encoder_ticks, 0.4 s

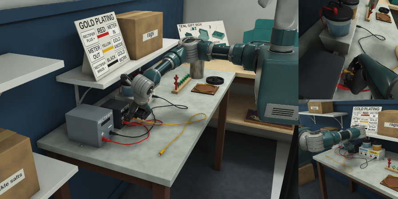R joints 90 20 -105 88 -111 94 5, 600 -54 22, 46 17 -87, -23 -93 -30, 0, tips 17 38 106, 18 58 109, 7 45 63, -10 43 56, -22 42 51. Torso joints 588. Base. Camera 202 1002 614, 26 -88 -40, -96 -28 -1
3070,2274,851,3048,780,3115,2105,0,17,38,106,18,58,109,7,45,63,-10,43,56,-22,42,51,588,0,0,2048

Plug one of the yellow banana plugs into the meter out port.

3069,2266,852,3013,776,3105,2081,0,21,57,93,23,36,93,7,45,63,-10,43,56,-22,42,51,588,0,0,2048
